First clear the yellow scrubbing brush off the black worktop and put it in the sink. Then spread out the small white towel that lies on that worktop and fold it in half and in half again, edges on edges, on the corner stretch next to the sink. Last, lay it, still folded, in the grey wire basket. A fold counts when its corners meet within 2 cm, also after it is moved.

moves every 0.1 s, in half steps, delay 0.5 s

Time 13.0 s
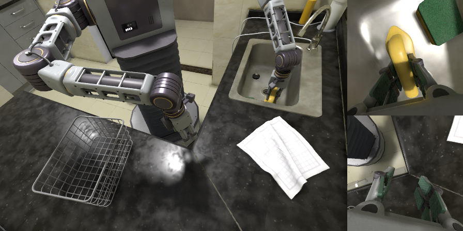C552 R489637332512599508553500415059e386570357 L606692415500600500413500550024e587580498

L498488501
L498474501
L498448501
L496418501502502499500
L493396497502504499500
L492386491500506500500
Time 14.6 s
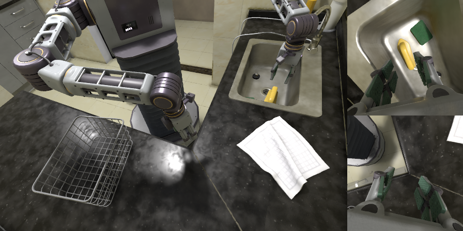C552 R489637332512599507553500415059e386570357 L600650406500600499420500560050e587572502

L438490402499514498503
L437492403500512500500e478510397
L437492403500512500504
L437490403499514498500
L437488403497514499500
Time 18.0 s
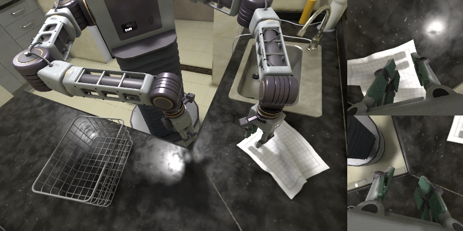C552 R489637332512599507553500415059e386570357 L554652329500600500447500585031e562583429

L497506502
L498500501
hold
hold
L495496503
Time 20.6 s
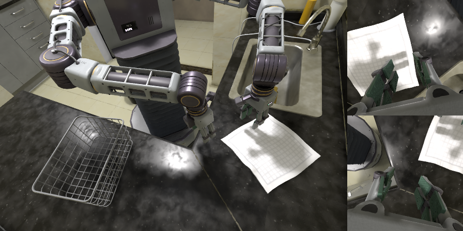C552 R511641335511599508553501415059e411573363 L558645352500600499447500585056e579579453

R515500505
hold
hold
R497496502
hold
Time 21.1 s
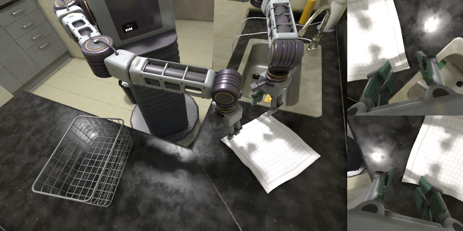C552 R530645339511599508553501415059e432576375 L569645362500600500447500585060e583579462

hold
L498496501
hold
L497496499
hold
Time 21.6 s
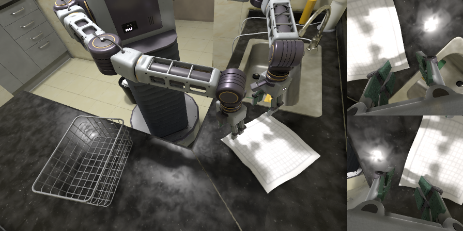C552 R532645339512599508553500415059e433576376 L569645362500600500447500585060e583579462

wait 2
R496506501500500500497 L499506503500502500496
R494518502500502500486 L502518503500502500485
R493536500 L507538503
R492546498500502500489 L510550501500502500491
R492550498500502500500 L508554502e495512492
R492542498499502498500 L506546501e495512492
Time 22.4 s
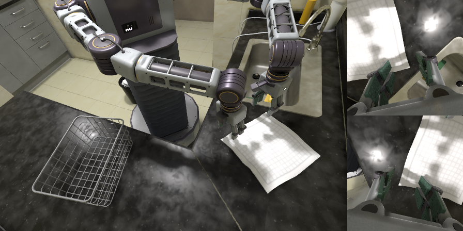C552 R532645339512599507553500415059e433576376 L569645362500600500447500585060e583579461

R493530500 L503532501
R494520502 L499522503
R495512503 L498510501
R495512503 L498506501
L498502501500502500500
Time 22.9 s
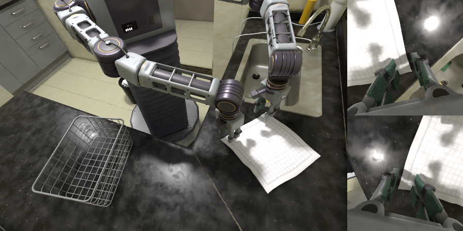C552 R531656338511599508551501414038e435582378 L571657362500600500449499586038e582582461

L498502501
hold
hold
R493508504
R493506504503502501461 L498502501500500500462
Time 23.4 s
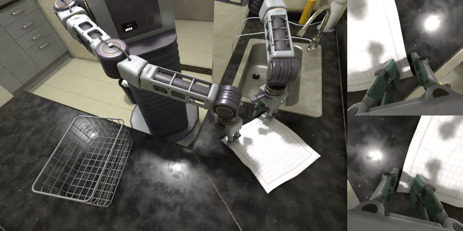C552 R531660337512599506551499414038e436583379 L572661362500600500449500586038e581584460

hold
hold
hold
hold
R494504506
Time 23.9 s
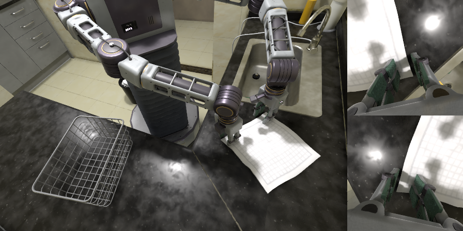C552 R531660337512599506551499414037e436583380 L572661362500600499449501586035e581584460

hold
hold
R495494503 L498492501
R497480502 L499478498
R495456496502502499500 L499454491500502500500
R491434494501504497500 L499432484499506498500
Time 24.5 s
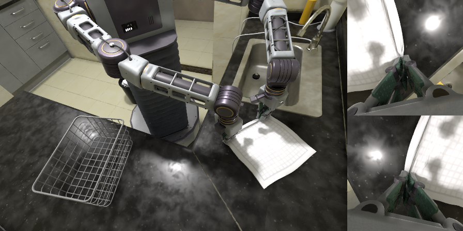C552 R531660337512599506551499414003e436583380 L572661362500600499449500586003e581584461

R481424493498510494500 L494424476496512498500
R474424493498516494500 L488422470496516498500
R468422492497522492500 L484420460496520498500e490472466
R464418492496526491500 L482414454493524497500
R458412491495530489500 L479410449491528497500
R456408491496532491500 L475408447491530497500
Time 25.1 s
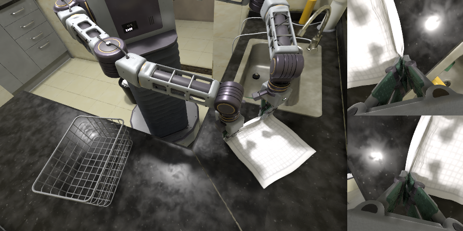C552 R531651336513599506549499413003e430578374 L572652359500600499451501587003e581581459

R457410490495534492500 L476408444490532495500
R462416489491534494500 L475412440488532496500
R465422487491536497500 L473420436487532499500
R467426486489536498500 L471426433486532500500
R467430486487536499500 L470430431484534498500
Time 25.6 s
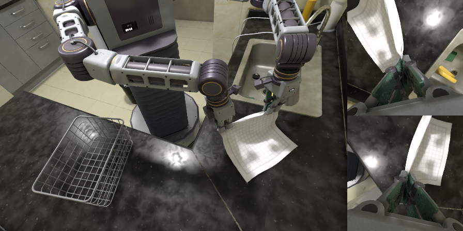C552 R522630334522597498528492404003e411567363 L568631347501600493471507595003e579574451

R468434487487536502500e496478501 L470432431484534498500e462472446
R469442485487538502500e497456507 L467440431486534500500
R469456482488538503500 L465454428486534500500
R471470478488538503500 L462474427486534500500
R475492480488536503500 L463492429487532502500
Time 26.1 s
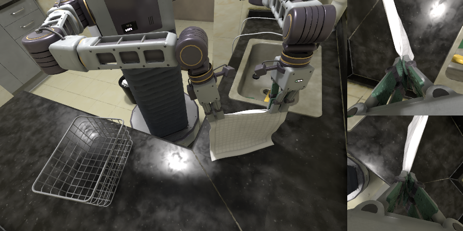C552 R514610330524595482496483402003e400555360 L561611331499598483499517598003e572568439

R481510489488532503500 L469510441487528502500
R490536507489524505500 L481536472488520503500
R503560527491516504500 L501558504488512503500
R516578547491508504500 L518580536488504503500
R523588557493502504500 L527590552491500504500e556556564
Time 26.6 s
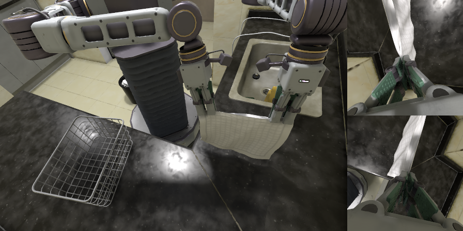C552 R507599325513593465465472411003e399546362 L552600311491596473528529591003e560563425

R523594561493500504500 L529594560492500503500e553550566
R523594564495502503500 L529592562492500503500e548546569
R523588568495502503500 L529588567493500504500
R526582573495502503500 L533584572495498503500
R530580579495500503500 L536578577494498502500
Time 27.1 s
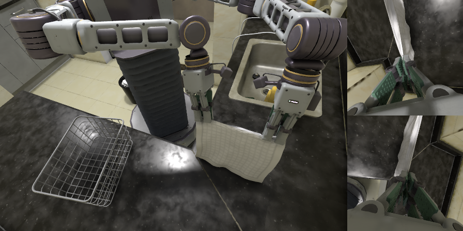C552 R507612330504589455452463421003e406550363 L551613309484592465539538584003e566573432

R531576580497500502500 L537576579494500502500
R529572581497500502500 L537572579
R529564577 L535564575498498501500
R528556575498500501500 L533554572498498501500
R524546570 L532544567
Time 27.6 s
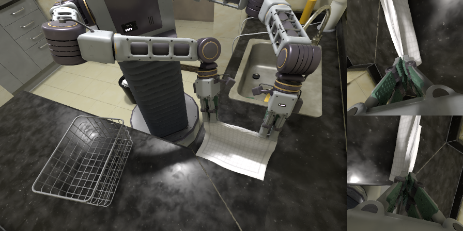C552 R515635346501587451452457424003e419559367 L558636326481590460538544581003e578584452

R522534567 L529532562e513494549
R519524559 L527522556
R518514553 L523512550
R512508545 L519508540
R506504532 L514502529
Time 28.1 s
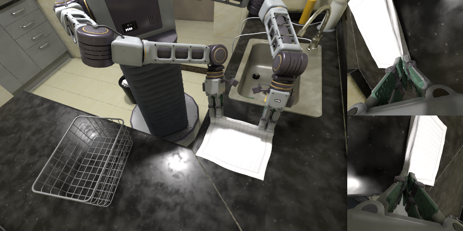C552 R524653364499586448452454425003e433569375 L567653344480588458537547580003e583588470

R501502521 L508500519
L505498511
R497498507500500500523 L503498505499498498523
R496498505
hold
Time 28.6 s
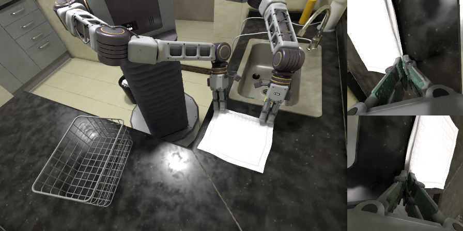C552 R529658377500585448452454425003e439572381 L572658356479588458537547580003e585585479

R498498504
hold
hold
R498496504 L498494504
R498488508 L499486506
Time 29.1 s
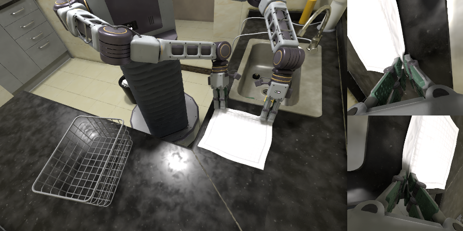C552 R529658378500585448452454425021e439572381 L574659358480588457537547580024e586585481

R498476511502498499500 L501474509
R497462514503498501500 L503460512502500499500
R494454509507498500505 L501450509505500497504
R491452494515498497500 L492448491513500494500
R485454469522496497510 L483456470521500491511
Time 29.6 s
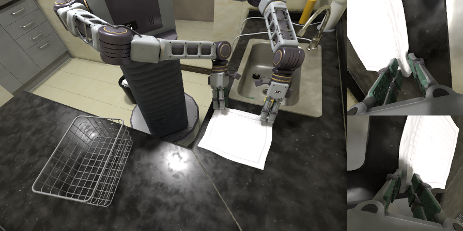C552 R529658378500585448452454425025e440572381 L574658358480588457537547580026e586585481

R481460445529494498500 L472462449527500487500
R476470430531494496506 L465470435529500486505
R468482418529496498500 L457478423523500485500
R463490414524498501505 L454488418519498485505e451494374
R461496411521498503500 L452496415515498486500e442488375
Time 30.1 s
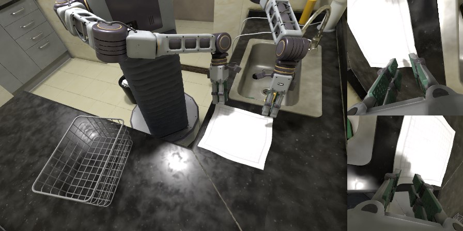C552 R529648379501589455453461421034e434567376 L574648358483591463538541583033e586583477

R462500413518498502505 L453498414510500486506e436480384
R461502415517500504500 L454502418508500487500e429482391
R464500419516500502504 L456498421508498487504e419488398
R466502426514498503500 L460500431508498490500e414494405
R470502436511498502500 L464500437506500491500
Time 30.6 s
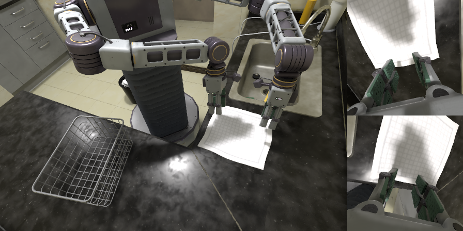C552 R521643359504598478456482412048e419569366 L564644340494598483541518589048e576581447

R473500444511500502500 L468502444506500491500
R474498450508500502500 L471500452505500492500
R478498459507500500500 L475498461503500493500
R486498475504500499503 L483498478501500494503
hold
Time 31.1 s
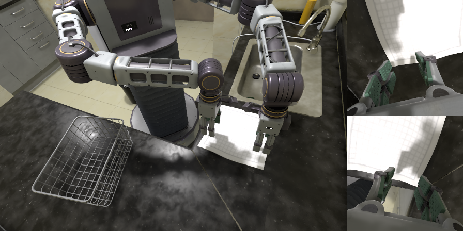C552 R512644338501600493458494410058e414572364 L554645319504600492542506591058e556578423

L499498503
hold
hold
hold
hold
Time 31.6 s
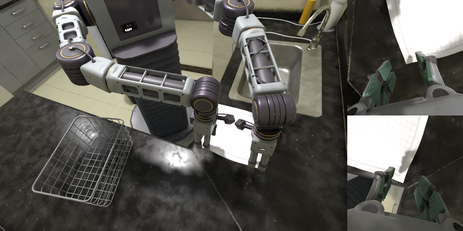C552 R507645327501600500458501409061e414574364 L548645308509600496542500591061e540577412

hold
L497496507
L495496508
hold
hold
R497498502500500500495 L499498506500500500494
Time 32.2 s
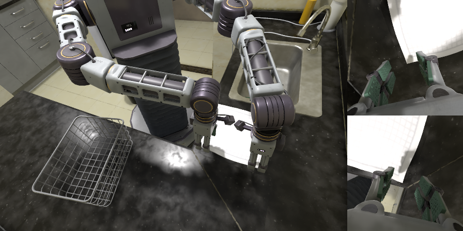C552 R508645327500600500458500409061e414574364 L548645308509599496542500591061e540577412

R497508502 L499506506
R499520506500500500486 L498518508501500502484
R501538509 L498538511
R503550512500500500491 L499550513502502503491
R500554512500502500500 L499552513
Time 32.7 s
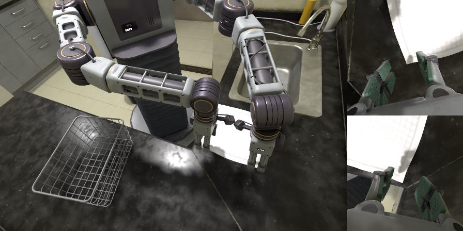C552 R508645327500600500458500409059e414574364 L548645309509599496542500591060e541577412

R499546510 L498544511499500503500
R499534506 L497530509499500503500
R498522504 L497520507
R498510501 L495510503
R497512502 L498506504
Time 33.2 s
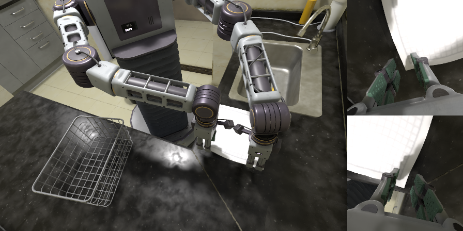C552 R509655329500600500457500410039e416579366 L548656310507600497543499590038e540582412

L498506504
hold
hold
R496510501
R496508501498500501461 L498504504499500498462
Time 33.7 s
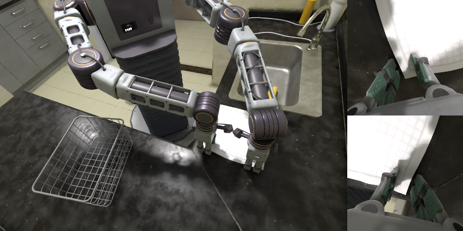C552 R509660330501600500457501410039e417581367 L548661311506600497543500590038e538585412

hold
R497508502
hold
hold
hold
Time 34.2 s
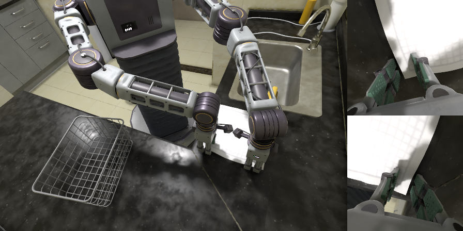C552 R509660330501600501457501410039e417582367 L548661311506600498543500590038e538585412

R496504501
R497498502498500501500 L499494506498500501500
R499488506497500502500 L501484509496500501500
R502468513494500502500 L505466516494500502500
R505448523492500503500 L507446522492500503500e555478529
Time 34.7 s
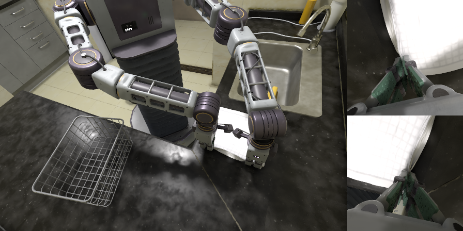C552 R509660330501600501457501410004e417582367 L548661311506600497543500590003e538585412

R510436530489500502500 L511434531492500505500
R512436537486500504500 L515434538487502506500
R518442546484500505500 L522440548486502507500
R523446554483500506500 L526444555484502508500
R528458561481502508500 L530456561483502511500
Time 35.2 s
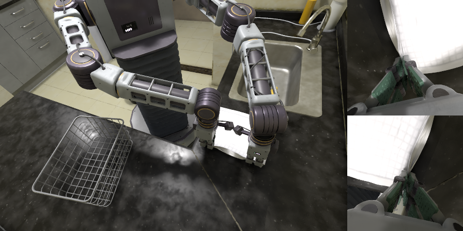C552 R510655332499600497457497410004e416578366 L549656313505600494543503590003e548583418

R529470570478502507500 L533470569482502512500e565524596
R531488573478500507500 L535488572480502510500e555544603
R532504575478500507500 L536502574478502510500e548540607
R526510562480500506500 L530510561482502509500
R517508544485500503500 L521508543487500506500
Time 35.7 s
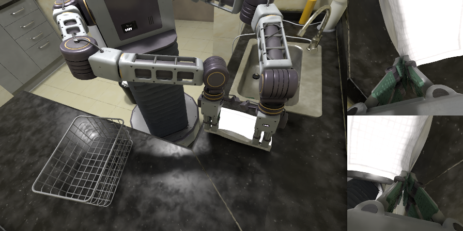C552 R516641344495598483457482411004e420568367 L555642325499598481543518588003e569579437

R505504523492500503500 L509504525493500504500
R500500507
hold
R497498502
hold
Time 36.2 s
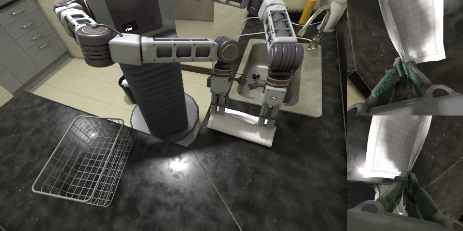C552 R524642360489593466458464416004e431566374 L563643342491593465542535583003e581586461

hold
hold
hold
R502504506497500499500 L503504508497500499500
R506514513496500501500 L507514514496500501500
